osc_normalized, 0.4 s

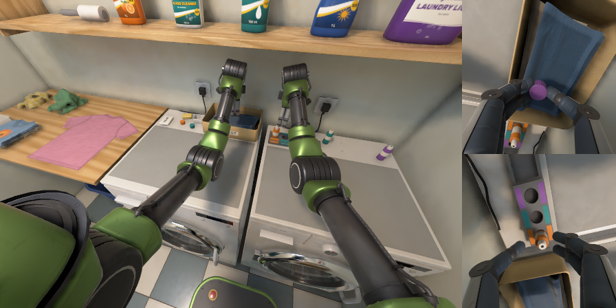R 800 -37 121, -3 -1 -100, -99 13 3, 43, tips 0 -31 146, 12 30 147, -12 29 146. L 804 194 128, 6 1 -100, 98 21 6, 16, tips 0 18 145, 12 -16 146, -12 -15 146. Base. Camera 113 22 583, 66 19 -73, 27 -96 0

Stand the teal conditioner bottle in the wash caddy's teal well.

[0.028, -0.382, 0.007, 0.005, -0.018, -0.087, 0.32, 0.000, 0.000, 0.000, 0.000, 0.000, 0.000, 0.000, 0.000, 0.000, 0.000, 0.000, 0.000, 0.000, 0.000, 0.000, 0.98, 0.000, 0.000, 0.000, 0.000, 0.000, 0.000, 0.000, 0.000, 0.000, 0.000, 0.000, 0.000]
